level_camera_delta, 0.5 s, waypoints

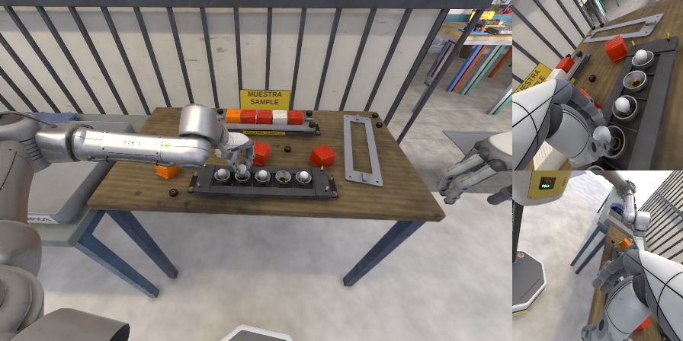R 381 296 218, 0 100 0, -98 0 18, 59, tips 12 13 134, 26 88 135, 7 88 135, -11 44 71. L -45 472 468, 0 100 0, -68 0 -74, 17, tips 16 -32 134, 25 -67 136, 5 -65 135, -11 -47 60. Base. Head 11 46. Camera 1408, 0 72 69, 100 0 0

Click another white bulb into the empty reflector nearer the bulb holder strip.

R500500500500500500499t500499500i500500500m500500500r499500500 L499512499500500496485t498467487i498519492m500515492r500500500 B500500500
